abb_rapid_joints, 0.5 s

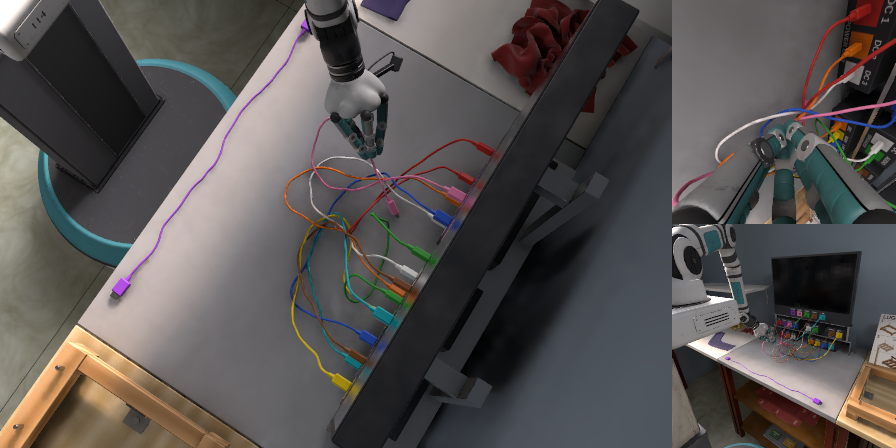R joints -30 67 102 77 -37 20, 586 139 80, 53 -37 -76, 18 -83 52, 1, tips 0 -8 151, 12 -4 152, 5 6 151, -6 8 152, -10 -3 152. Torso joints 875. Base. Camera 748 -245 1274, -11 19 -98, 85 53 1
MoveAbsJ [-30.4,67.2,102.2,77.4,-36.7,20.0], vmax, fine, tool0;
g_MoveTo 0.8;
Set_thumb [0.0,-7.9,150.6];
Set_index [11.9,-4.3,152.3];
Set_middle [5.1,5.8,150.8];
Set_ring [-5.6,7.8,151.5];
Set_little [-9.7,-2.7,151.7];
Set_torso [875.3];
Set_base [0.0,0.0,0.0];

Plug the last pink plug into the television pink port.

MoveAbsJ [-30.6,65.0,104.4,76.6,-36.6,19.9], vmax, fine, tool0;
g_MoveTo 0.0;
Set_thumb [0.0,-6.0,147.8];
Set_index [3.9,-1.3,146.3];
Set_middle [1.9,2.3,147.6];
Set_ring [-2.5,3.0,147.2];
Set_little [-3.7,-1.1,146.7];
